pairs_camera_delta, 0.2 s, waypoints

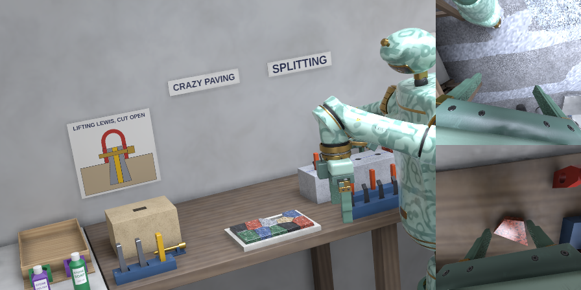R 585 78 2552, 14 96 25, 89 -23 40, 75. L 276 140 1331, 14 96 25, 2 25 -97, 110. Base. Camera 1608, -14 -96 -25

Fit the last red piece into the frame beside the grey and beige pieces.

R: position x=+0 y=+0 z=-1 rotation rx=+0.0 ry=+0.0 rz=+0.1 grip=-40 | L: position x=+0 y=+0 z=+0 | base forward=+0 left=+0 turn_left=+0.0
